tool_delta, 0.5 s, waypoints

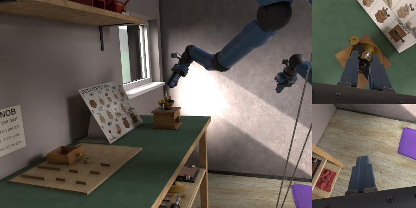R 665 239 1523, -9 71 70, 99 -1 13, 0. L 74 175 1551, -58 76 -28, -44 0 90, 22. Base. Camera 1219, -1 18 98, 100 6 0

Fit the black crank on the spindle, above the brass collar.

R500500499500500500501 L519513523500500500479 B500499500
